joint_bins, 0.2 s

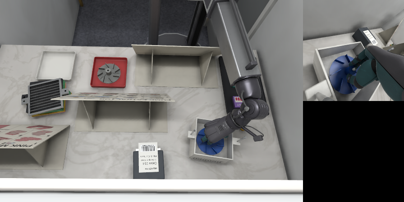R joints -7 84 284 -33 -77 81, 854 7 82, -2 6 -100, 36 -93 -7, 21, tips 14 28 122, 24 64 123, 5 64 123, -8 29 64, -17 30 56. Torso joints 704. Base. Camera 1032 -267 902, -40 4 -92, 3 100 3

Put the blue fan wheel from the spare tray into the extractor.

127 130 127 128 125 128 97 128 123 128 128 134 128 128 134 128 128 128 131 128 128 131 128 128 128 128
